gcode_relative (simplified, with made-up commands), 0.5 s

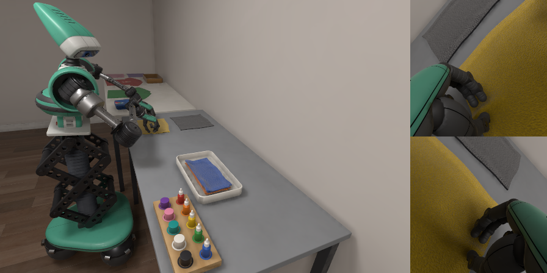R 410 2 836, 3 -1 -100, 99 10 3, 18, tips 16 34 122, 23 67 124, 6 66 123, -10 40 63, -21 40 57. L 437 214 835, 2 -1 -100, -95 32 -2, 15, tips 16 -36 121, 23 -66 124, 6 -65 123, -10 -40 63, -21 -39 57. Base. Camera 128 -1350 1446, 40 81 -43, 90 -42 5

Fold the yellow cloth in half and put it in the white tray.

T1 G91 G1 X0.0 Y0.0 Z0.0 A0.0 B0.0 C0.0 S8.6
T1 M100 (thumb) -0.6 -5.1 2.8
T1 M100 (index) 0.5 -0.8 1.7
T1 M100 (middle) -0.7 -1.6 2.1
T1 M100 (ring) 0.1 0.0 -0.9
T1 M100 (little) 1.1 0.8 -1.2
T2 G91 G1 X0.0 Y0.0 Z0.0 A0.0 B0.0 C0.0 S10.0
T2 M100 (thumb) -0.9 5.7 3.1
T2 M100 (index) 0.1 0.4 1.5
T2 M100 (middle) 0.0 -0.5 2.4
T2 M100 (ring) 0.1 -1.2 -2.3
T2 M100 (little) -0.5 0.7 -1.2
